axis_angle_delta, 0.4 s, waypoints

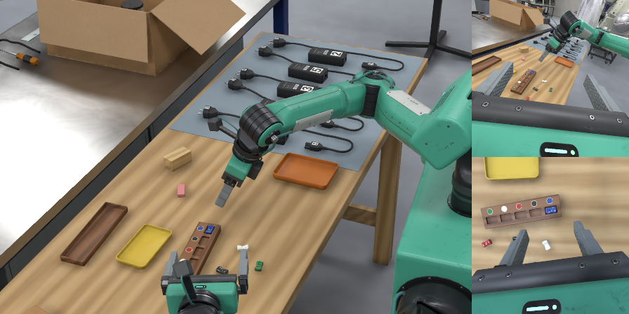R 593 -215 142, 41 3 -91, 8 -100 0, 70. L 462 173 303, 30 -95 -8, -95 -30 5, 110. Camera 15 1096 1207, 32 -76 -56, -93 -36 -4

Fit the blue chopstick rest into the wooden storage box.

done
